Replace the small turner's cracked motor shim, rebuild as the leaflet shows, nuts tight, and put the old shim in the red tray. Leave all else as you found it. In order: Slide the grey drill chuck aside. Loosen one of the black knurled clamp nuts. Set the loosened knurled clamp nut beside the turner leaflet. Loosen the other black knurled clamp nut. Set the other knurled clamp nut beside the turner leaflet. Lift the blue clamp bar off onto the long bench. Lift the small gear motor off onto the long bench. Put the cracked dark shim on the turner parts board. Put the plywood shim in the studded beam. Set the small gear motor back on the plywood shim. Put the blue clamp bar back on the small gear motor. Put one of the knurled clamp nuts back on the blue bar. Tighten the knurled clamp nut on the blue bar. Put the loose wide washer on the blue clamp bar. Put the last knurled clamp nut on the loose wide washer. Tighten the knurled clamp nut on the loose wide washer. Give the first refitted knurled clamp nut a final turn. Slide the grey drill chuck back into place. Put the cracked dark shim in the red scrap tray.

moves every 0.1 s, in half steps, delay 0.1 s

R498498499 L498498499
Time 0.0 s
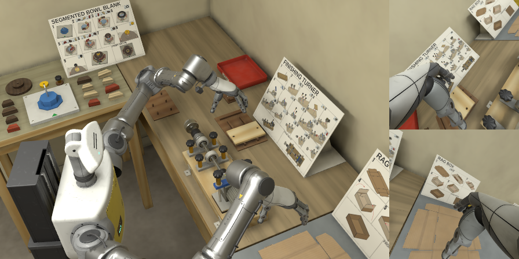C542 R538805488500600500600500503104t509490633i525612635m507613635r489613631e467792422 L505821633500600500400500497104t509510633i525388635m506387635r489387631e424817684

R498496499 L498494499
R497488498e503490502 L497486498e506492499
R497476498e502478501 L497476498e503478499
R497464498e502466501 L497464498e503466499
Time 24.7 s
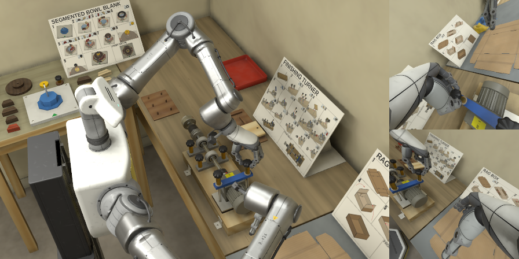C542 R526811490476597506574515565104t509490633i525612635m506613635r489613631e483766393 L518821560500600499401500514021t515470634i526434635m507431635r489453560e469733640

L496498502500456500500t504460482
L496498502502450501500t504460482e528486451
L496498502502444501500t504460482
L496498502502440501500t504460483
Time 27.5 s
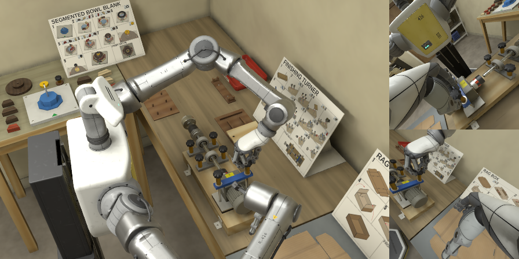C542 R526811491476597506574515565104t509490633i525612635m506613635r489613631e483766392 L518821561500600501589500545023t515471634i526433636m507431636r489453560e484745623

L498498499497394498500t500480494
L500498500498394499500t500480494
L500498500498394499500t500480494m499510496
L500498500499394497500t500480494
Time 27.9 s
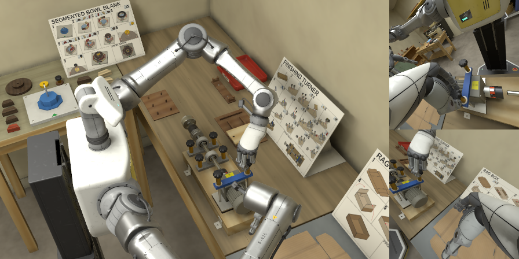C542 R526811490476597506574515565104t509490633i525612635m506613635r489613631e483766392 L517821561499600501532499595023t515471634i526433636m507431635r489453560e473741640

L499498502499402497500t500480494
L499498502497438498500t500480494m500510496
L501498503497476498500t500480494
Lt500482495i499508497m500508496
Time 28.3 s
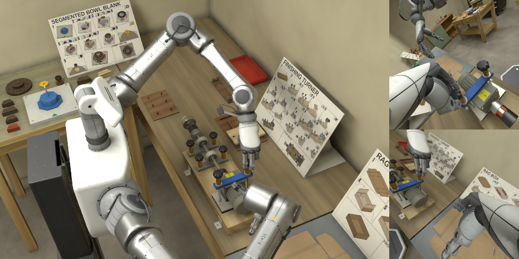C542 R526811490476597506574515565104t509490633i525612635m506613635r489613631e483766392 L518821560499600499485500599023t515471634i526433636m507431635r489453560e466735644

Lt500480495i499509497m499509497
L497498501500500500500t500479494i498510497m499510496
Lt500480494
Lt500480494
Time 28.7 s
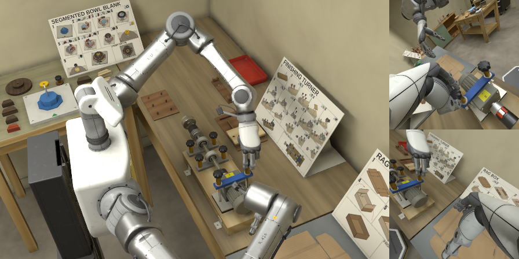C542 R526811490476597506574515565104t509490633i525612635m506613635r489613631e483766393 L517821560499600499484501599023t515471634i526433636m507431635r489453560e465734645

Lt500480494
L497498501500500500500t500480494
Lt500480494
Lt500479494
Lt500480494
Lt500480494
Lt500480494
Lt500479494
Lt500479494
Lt500479494
L497498501500498500500t500488497i499506498m500506498
L499498502501496498500t500499500i500501500m500501500
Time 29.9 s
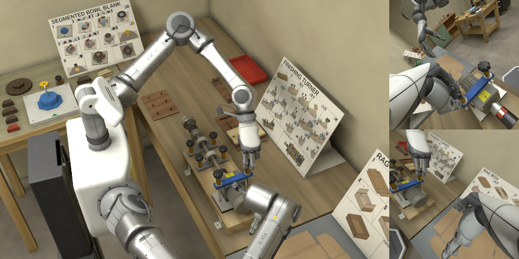C542 R526811490476597506574515565104t509490633i525612635m506613635r489613631e483766392 L517820560499600499484501599023t515471634i526433636m507431635r489453560e465734645

L501498503501496498500t500501500i500499500m500499500
L501498503501496498500
L501500503501500498500t500500499i500499500m500499500
L498500503500508500500t500501500i500499500m500499500
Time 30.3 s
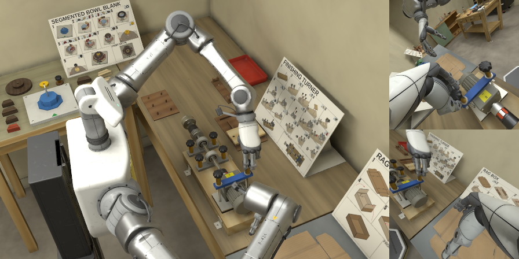C542 R526811490476597506574515565104t509490633i525612635m507613635r489613631e483766392 L518820560500600500482500598027t515474634i526431636m507430636r489453560e465733644

L496498502500524500500t499504500i499496500m500496500
L497498501500540500500t499507500i499489499m500492500r500502505
L497500501500562500500t499505500i499489499r500503507
L497500501500584500500t500501500i500494500r500503507
